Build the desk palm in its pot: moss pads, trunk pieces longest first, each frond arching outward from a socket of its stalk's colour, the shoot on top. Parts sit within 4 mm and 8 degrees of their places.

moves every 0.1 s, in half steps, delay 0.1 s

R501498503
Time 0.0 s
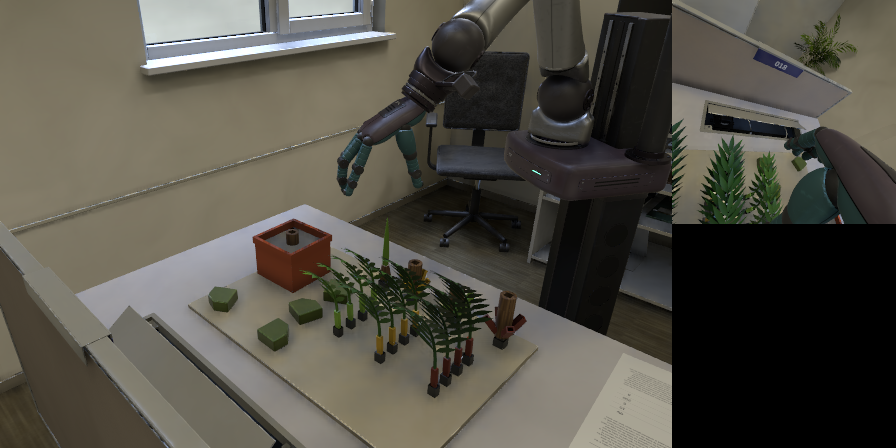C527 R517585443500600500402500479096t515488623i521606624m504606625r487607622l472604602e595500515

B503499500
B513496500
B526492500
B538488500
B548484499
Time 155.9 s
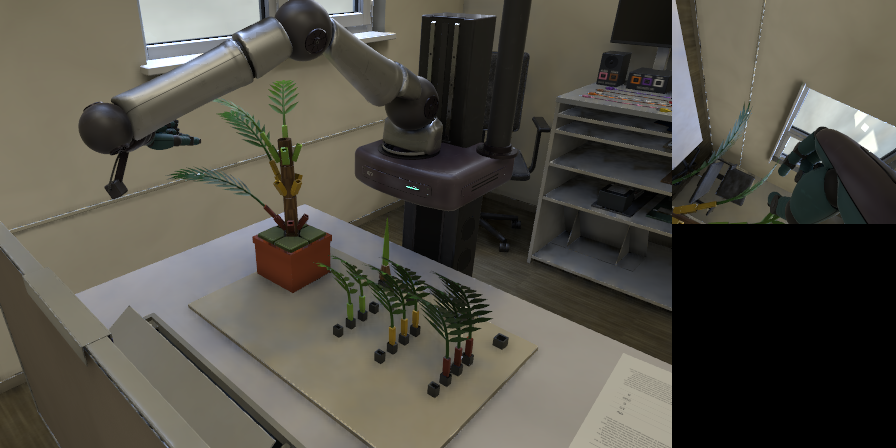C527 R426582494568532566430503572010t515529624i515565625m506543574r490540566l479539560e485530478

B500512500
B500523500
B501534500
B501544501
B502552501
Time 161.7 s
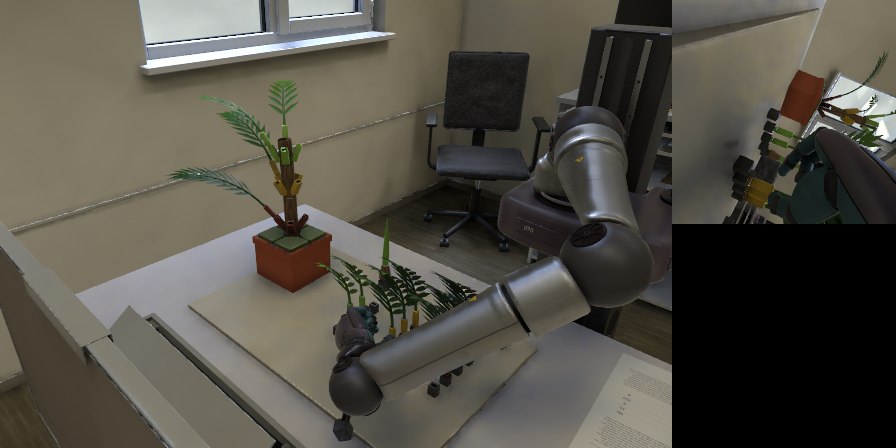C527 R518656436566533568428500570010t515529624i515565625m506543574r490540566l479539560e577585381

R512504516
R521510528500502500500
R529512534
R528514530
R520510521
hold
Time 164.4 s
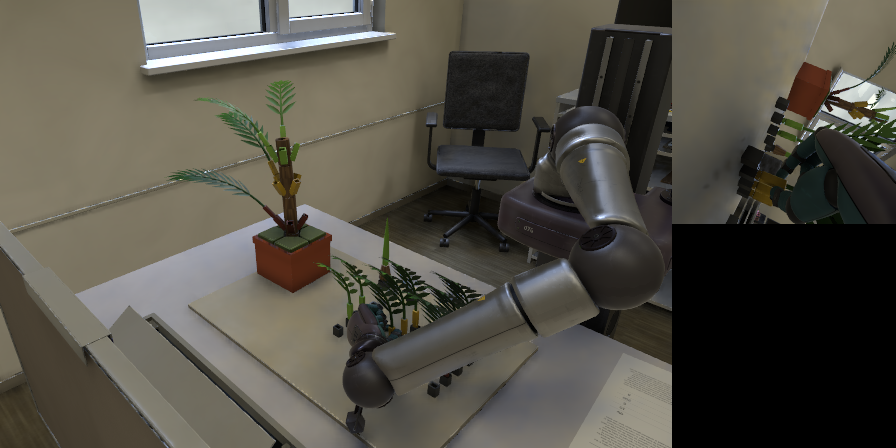C527 R523657442567532567429500570000t515536624i516558625m506544565r490541557l479540552e580585380

R495456496509500492500
R492460493509498492500m500501499r499502499l500501499
R490470486508492494500
R481476473509484497500
R468478456514474496500
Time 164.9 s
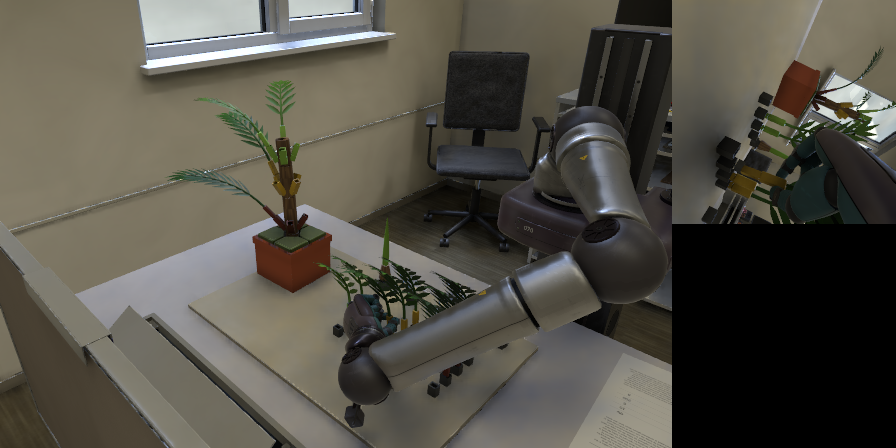C527 R521649439565525571426499568001t516536624i516558625m506545563r490543556l478542551e581583379

R453472445516466497500e527526496
R435464441516462497500
R423454452512466495500
R413446470506476496500
R404438497499486496500
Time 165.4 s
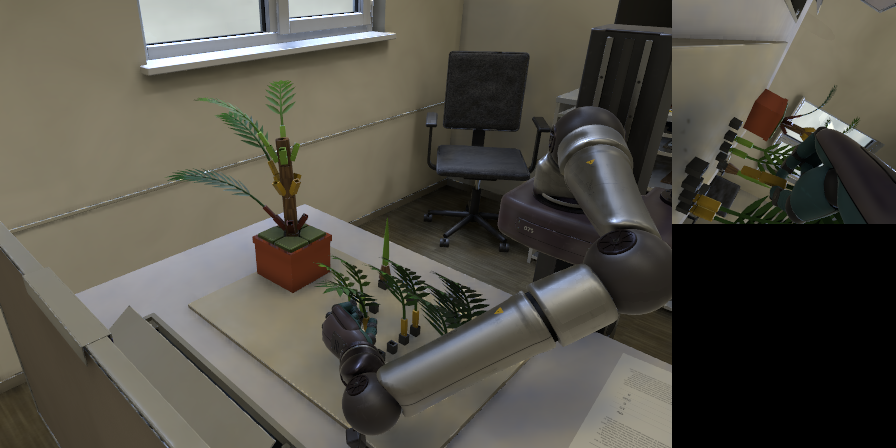C527 R508642429548516586413495550001t516536624i516558625m506545563r490543556l478542551e584586379

R399428520493496496500
R396424542490504497500
R399422560489510496500
R405426575489514494500
R414428584491514495500
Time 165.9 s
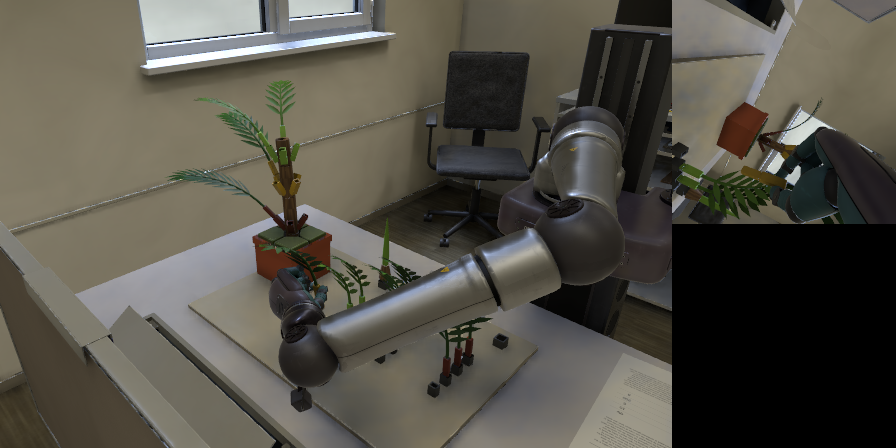C527 R485626437550520584414501551001t516536624i516558625m506545563r490543556l478542551e564577385

R424434593496514494500
R429436605502512494500
R435438618507510492500e420496559
R440440628511510491500
R448442637514508490500
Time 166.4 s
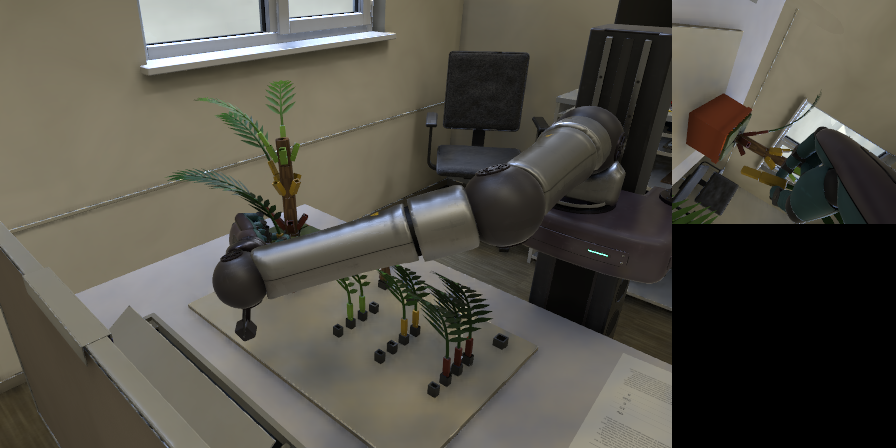C527 R470612459559516579419505559001t516536624i516558625m506545563r490543556l478542551e547573397

R453442640514508490500
R459442642514508490500
R465444642513508492500
R471452636513506492500
R478460621511506493500
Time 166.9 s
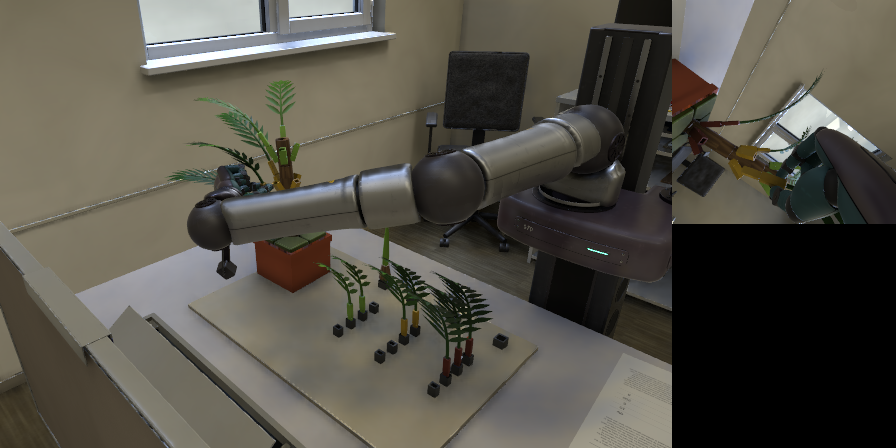C527 R461600488564504576424504564001t516536624i516558625m506545563r490543556l478542551e533572413

R486474596511502493500
R495488570510500495500
R501498542509498497500
hold
R504502508502498501500
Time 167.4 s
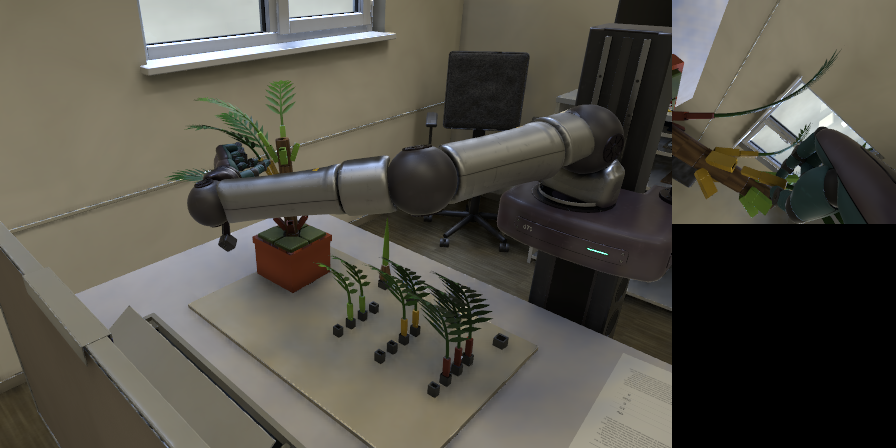C527 R459597502565496576424503565001t516536624i516558625m506545563r490543556l478542551e528574420

hold
hold
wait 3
R504498499
hold
hold
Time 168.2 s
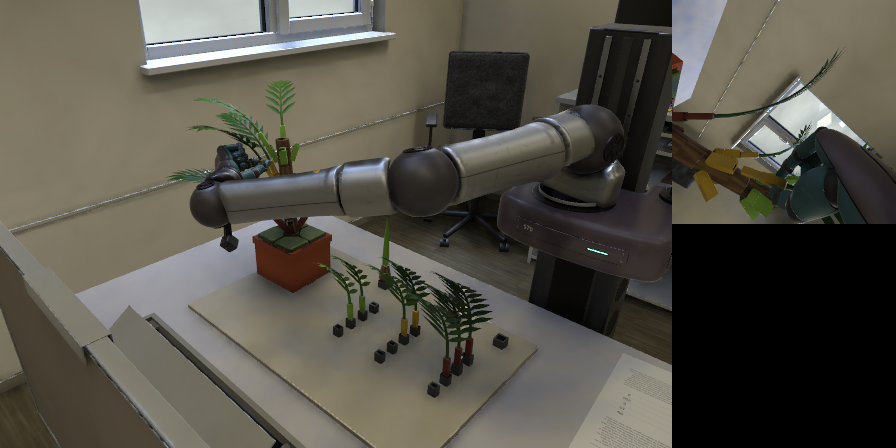C527 R459597503565496576424503565001t516536624i516558625m506545563r490543556l478542551e529574419

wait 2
R504500501
R502504501501500498500
R502508501499498496500
R501510503500498494500
R503510503
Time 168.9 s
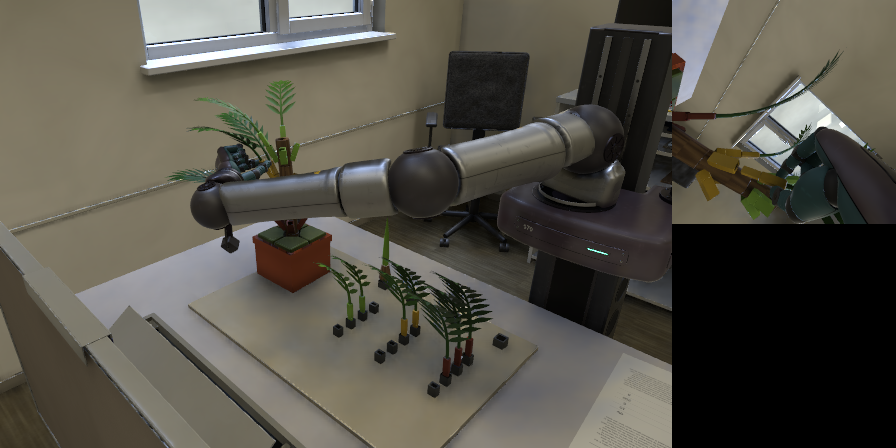C527 R459598502564495576424504564001t516536624i516558625m506545563r490543556l478542551e529575419

R505510504
R507510504t503511496
R507510504
R507510504
R506510506
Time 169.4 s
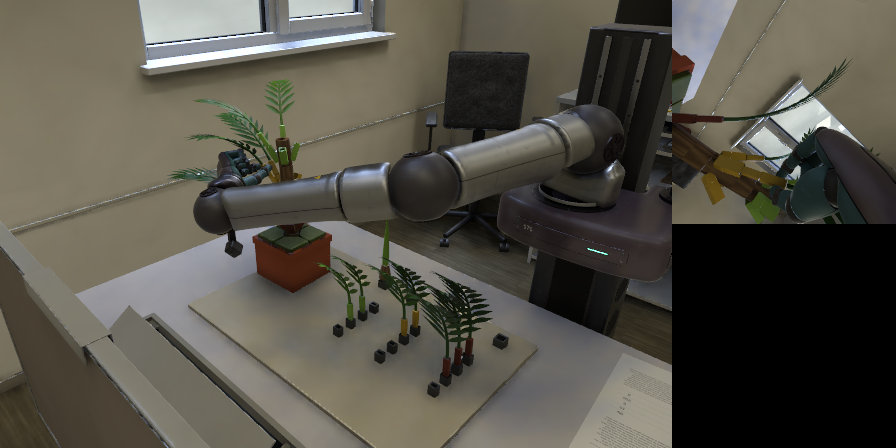C527 R460600503564494577423505564001t516536624i516558625m506545563r490543556l478542551e529576419

R502498501
hold
hold
hold
hold
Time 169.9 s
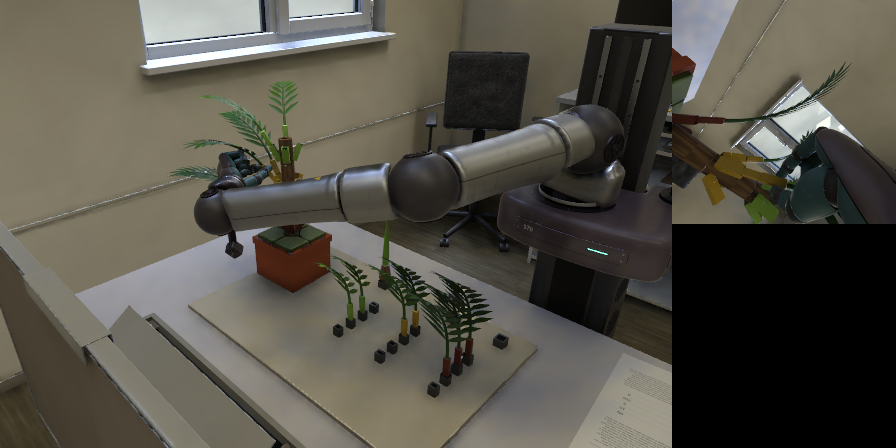C527 R460601503564494577423505564000t516536624i516558625m506545563r490543556l478542550e529576419

hold
R500494500
R498490499
R498490499
hold
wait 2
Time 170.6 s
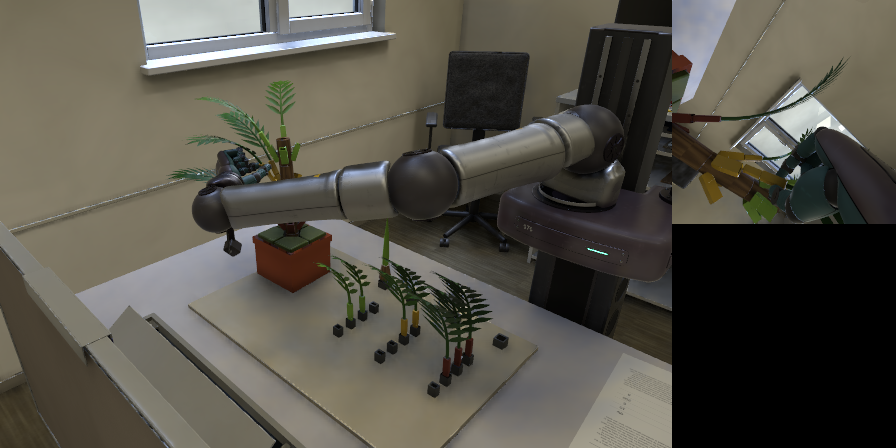C527 R459600503564494577423505564001t517536624i516558625m506545563r490543556l478542550e529575419

hold
hold
R504498501496502499500
R504496501492504499500t500510497
R504494501489506501500
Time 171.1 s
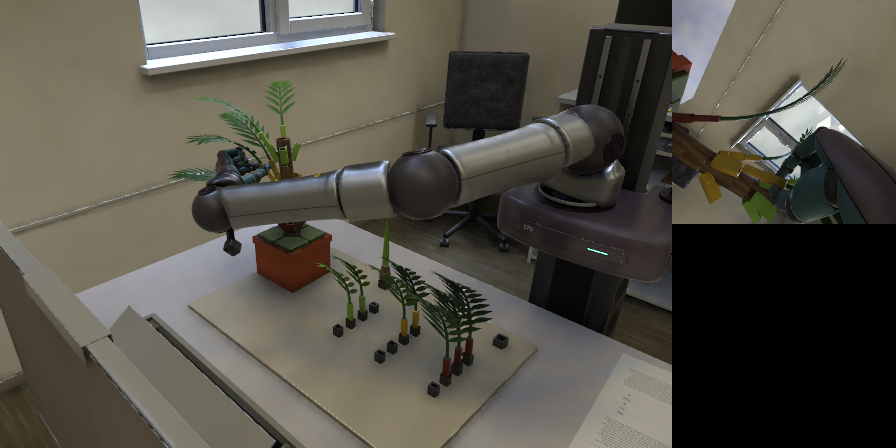C527 R459599503564495576424506564001t517536624i516558625m506545563r490543556l478542550e528575420

R504494501487506500500
R506498502489506501500
R506504502
R507508504
R507510504
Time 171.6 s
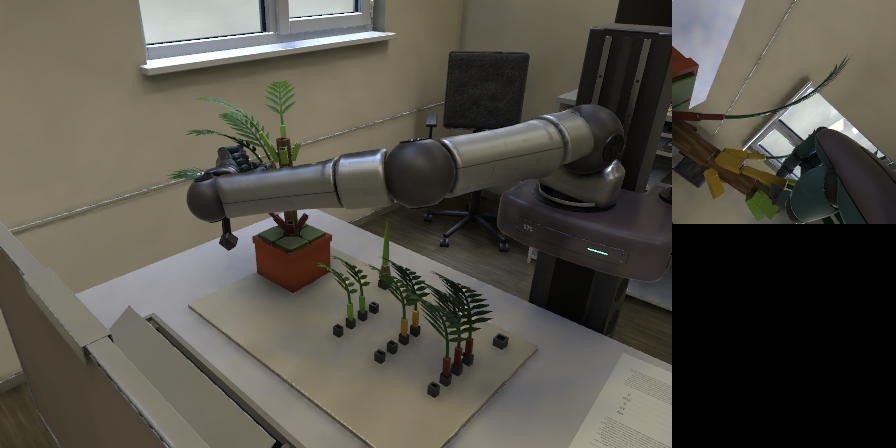C527 R460599503567500574426510567001t516536624i516558625m506545563r490543556l478542550e528572421

R508510507
R509512505
R502498501
Rt504511497
hold
